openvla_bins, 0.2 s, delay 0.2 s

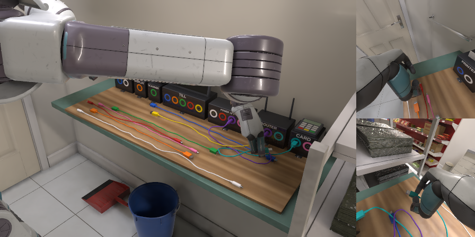R 271 112 1072, 32 84 44, -9 49 -87, 2, tips 25 42 133, 27 72 136, 9 56 78. L -403 -181 1456, 15 70 69, 83 30 -48, 11, tips 24 -36 133, 26 -81 135, 8 -54 93. Base. Camera 730, 0 -86 -51

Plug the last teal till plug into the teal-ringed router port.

134 124 137 128 104 114 0 128 128 128 128 128 128 128 128 128 128 128 128 128 128 128 24 128 128 128 128 128 128 128 128 128 128 128 128
